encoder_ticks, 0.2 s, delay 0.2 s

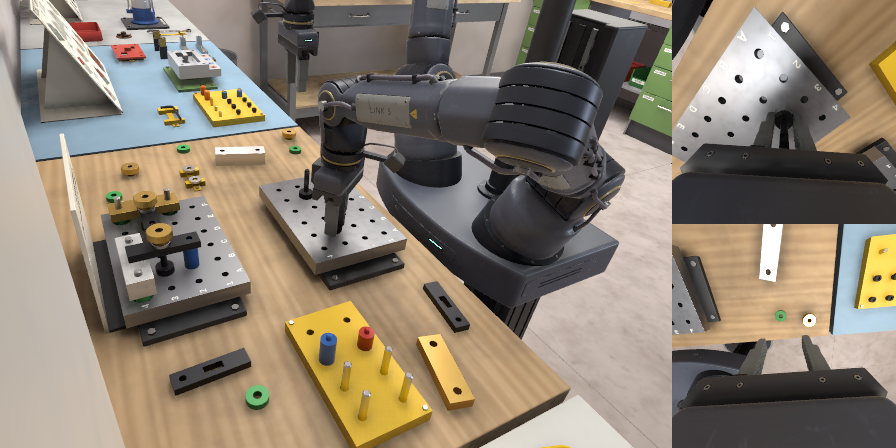R joints -7 -10 -27 115 -25 69 -12, 285 -382 172, 0 0 -100, 0 -100 0, 50. L joints 8 54 58 109 -63 74 -149, 380 10 59, 0 0 -100, 77 63 0, 25. Torso joints 528. Base. Camera 733 600 540, -42 -70 -57, -88 46 8
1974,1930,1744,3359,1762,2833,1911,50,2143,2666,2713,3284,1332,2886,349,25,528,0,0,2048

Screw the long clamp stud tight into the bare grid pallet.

1974,1931,1744,3360,1762,2831,1911,50,2148,2678,2723,3283,1322,2896,334,40,529,0,0,2048
